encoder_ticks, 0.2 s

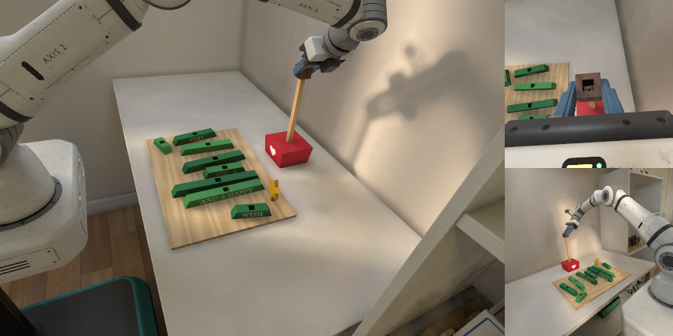R joints 8 47 56 45 86 75, 743 57 285, 1 71 -71, 100 -1 0, 33. Torso joints 481. Base. Camera 276 -553 529, 39 69 -61, 90 -43 9
2144,2588,2688,2556,3025,2898,33,481,0,0,2048

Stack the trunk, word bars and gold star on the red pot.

2143,2600,2718,2559,2996,2870,0,480,0,0,2048
